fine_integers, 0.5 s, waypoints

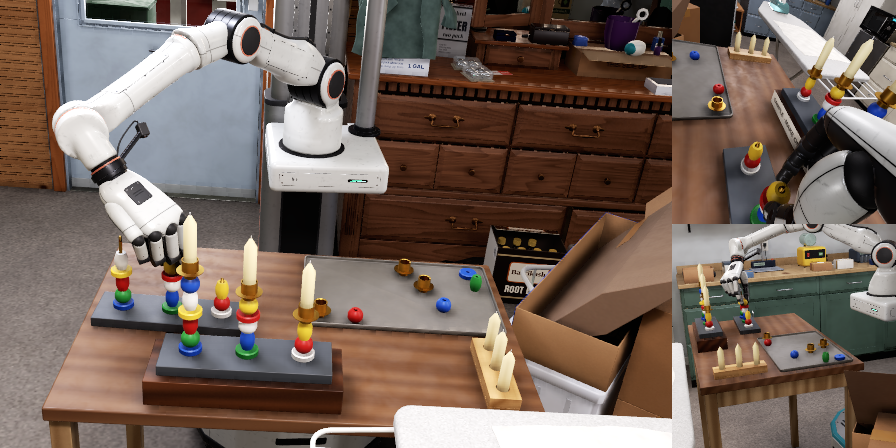R 643 -316 130, -17 18 -97, 71 70 0, 12, tips 22 43 176, 22 88 178, 10 64 89, -15 61 80, -31 60 72. Camera 1935 -219 874, -88 14 -45, 12 99 8
64277,-31600,12978,-11239,-26784,-1499,1178,2164,4315,17617,2172,8846,17780,967,6401,8925,-1455,6053,7968,-3115,5964,7220

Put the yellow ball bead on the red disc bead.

64288,-31301,15410,-11241,-26790,-1492,1668,2143,4020,17619,2099,9137,17787,960,6408,8925,-1407,6029,7912,-3053,5961,7217
